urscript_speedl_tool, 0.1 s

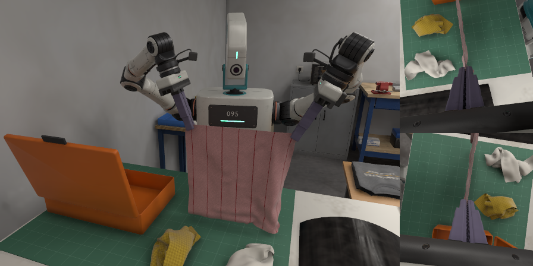R -35 290 862, 32 94 -11, -34 0 -94, 2. L 264 286 754, -41 90 15, 35 0 94, 2. Base. Camera 629, 0 34 94, 100 1 0

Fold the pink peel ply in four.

speedl(in_tool([0.000, 0.000, 0.000, 0.00, 0.00, 0.00]), a=5) # right
rq_move(255) # right
speedl(in_tool([0.000, 0.000, 0.000, 0.00, 0.00, 0.00]), a=5) # left
rq_move(254) # left
set_base([0.000, 0.000, 0.00])
